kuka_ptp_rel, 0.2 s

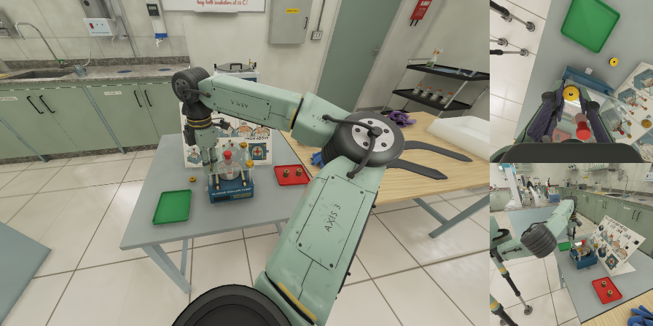R joints 56 114 -74 107 -62 96 123, 658 33 959, 0 0 -100, 91 41 0, 25. Torso joints 572. Base. Camera 239 -15 1311, 75 -13 -65, -18 -98 0

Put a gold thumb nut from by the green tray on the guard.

PTP_REL {A1 -0.43, A2 -2.61, A3 2.04, A4 0.38, A5 -1.94, A6 2.03, A7 -9.89}
GRIP(40.8)
